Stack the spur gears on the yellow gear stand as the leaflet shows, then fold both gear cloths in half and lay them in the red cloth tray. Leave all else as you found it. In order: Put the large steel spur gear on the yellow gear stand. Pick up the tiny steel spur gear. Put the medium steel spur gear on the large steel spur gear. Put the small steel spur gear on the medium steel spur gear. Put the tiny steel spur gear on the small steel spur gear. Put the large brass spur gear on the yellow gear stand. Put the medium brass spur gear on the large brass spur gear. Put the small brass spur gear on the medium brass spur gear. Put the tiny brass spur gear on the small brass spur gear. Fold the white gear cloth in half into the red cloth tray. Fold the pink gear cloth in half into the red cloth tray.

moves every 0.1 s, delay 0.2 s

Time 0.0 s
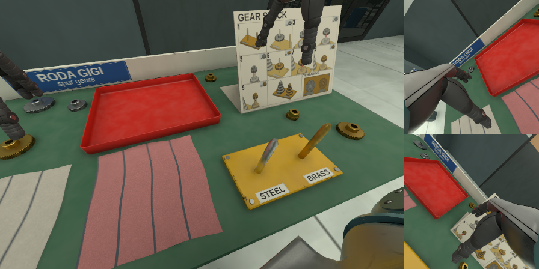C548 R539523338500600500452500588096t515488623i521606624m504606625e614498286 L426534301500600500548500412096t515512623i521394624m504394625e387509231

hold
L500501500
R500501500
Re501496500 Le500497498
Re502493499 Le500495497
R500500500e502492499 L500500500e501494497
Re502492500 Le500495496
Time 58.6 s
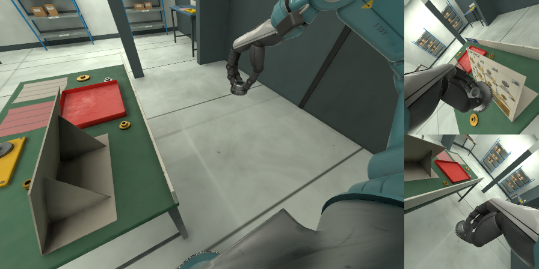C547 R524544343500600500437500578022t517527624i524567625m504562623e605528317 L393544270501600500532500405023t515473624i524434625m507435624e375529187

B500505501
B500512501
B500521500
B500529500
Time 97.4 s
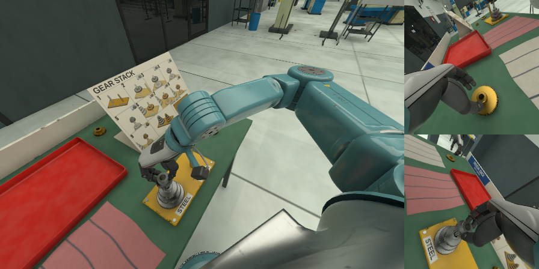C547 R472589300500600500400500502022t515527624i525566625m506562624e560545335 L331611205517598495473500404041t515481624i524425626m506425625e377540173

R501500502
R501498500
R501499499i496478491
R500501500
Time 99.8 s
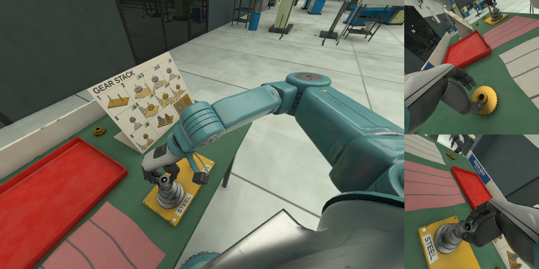C548 R472594301499600501400499502022t515527624i525566625m505562624e561548335 L331611205517598495473500404041t515481624i524425626m506425625e377540173

R500503500
R500503500
R500503500
R500503500
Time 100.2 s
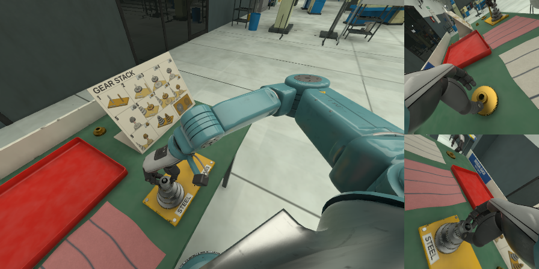C548 R472596301499600501400499502022t515527624i525566625m505562624e561549335 L331611205517598495473500404041t515481624i524425626m506425625e377540173

R500503500
R500503500
R500503500
R500503500
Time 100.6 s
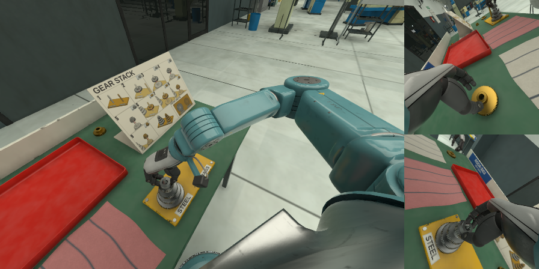C548 R472598301499600501400499502022t515527624i525566625m505562624e561550334 L331611205517598495473500404041t515481624i524425626m506425625e377540173

R500503500
R500503500
R500504500
R500505500
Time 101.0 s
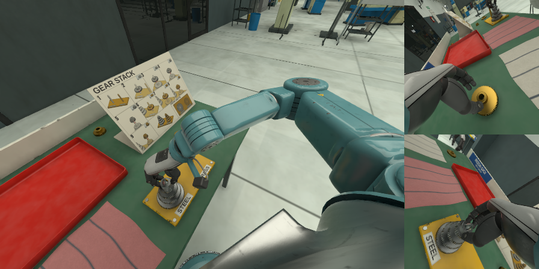C548 R472599301499600501400499502022t515527624i525566625m505562624e561551334 L331611205517598495473500404041t515481624i524425626m506425625e377540173

R500505500500500499500
R501505500
R501504500
R501504500499500500500
R501503500
R501503500499500500500
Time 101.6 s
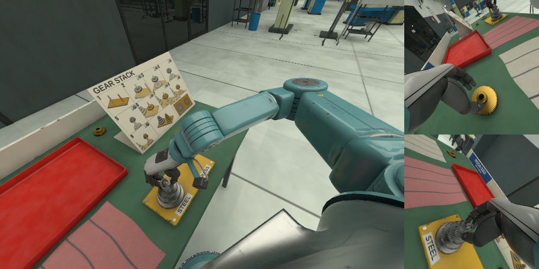C547 R471599301499600501400499502021t515527624i524566625m505561624e561552334 L331611205517598495473500404041t515481624i524425626m506425625e377540173

R500500500500500500500
hold
hold
R500500500
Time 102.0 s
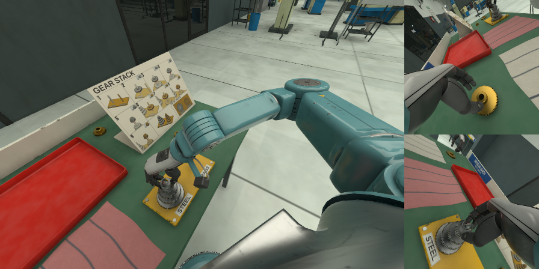C547 R472599301498600500400498502021t515527624i524566625m505562624e562552334 L331611205517598495473500404041t515481624i524425626m506425625e377540173

hold
hold
R499499500500500499500
R499499500499500498500
hold
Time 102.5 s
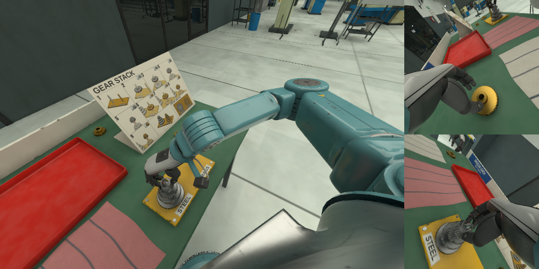C548 R472599301498600500400498502022t515527624i524566625m505562624e562552334 L331611205517598495473500404041t515481624i524425626m506425625e377540173

R500500500t504521494i497486496m500494498
Rt501504499i499498499m500499499
Rt500499500i500501500m500501500
Rt499499500i500501500m500502500
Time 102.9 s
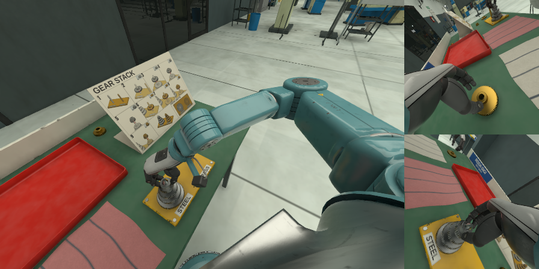C548 R471599301500600500400500502022t515527624i524566625m505562624e561551334 L331611205517598495473500404041t515481624i524425626m506425625e377540173

Rt500499500i500501500m500502500
Rt500498500i500502500m500503500
Rt500493500i500508500m500509501
Ri500508500m501510501
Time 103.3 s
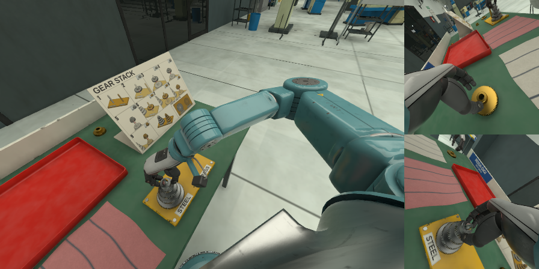C548 R471599301500600500400500502027t515524624i524568625m505564624e561551334 L331611205517598495473500404041t515481624i524425626m506425625e377540173

Rt500496500i500505500
Rt500499500i499500500
Rt500501500
hold
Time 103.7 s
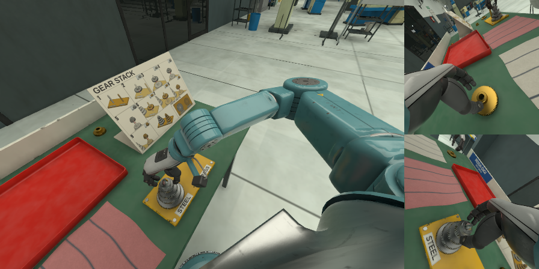C548 R471599301500600500400500502042t515518624i524576625m506574625e561551334 L331611205517598495473500404041t515481624i524425626m506425625e377540173

hold
L503511503
L506522505500501501500
L505525503
L502521501
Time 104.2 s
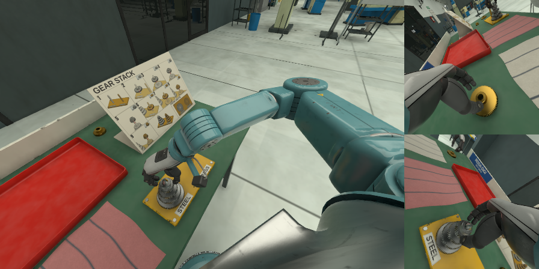C547 R471599301500600500400500502041t515519624i523575625m506574625e561551334 L332614206517598495473500404041t515481624i524425626m506425625e377541174

L500512500
hold
hold
Lt501498500i500503500m500503500
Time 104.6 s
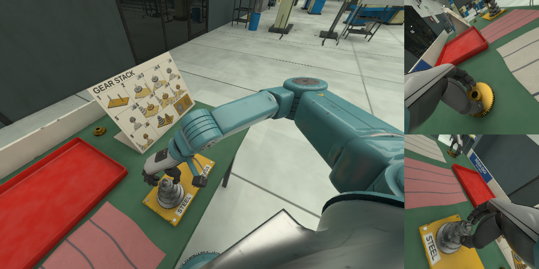C548 R471599301500600500400500502041t515519624i523575625m506574625e561551334 L333621206517599495472500404041t515481624i524425626m506425625e376543177

Lt501492500i500509500m500508500
L500501500t500489500i500512500m500512500
Lt500489500i500512500m500512500
Lt500502500i500506500m500502500
Lt501487496i499506497m500505497
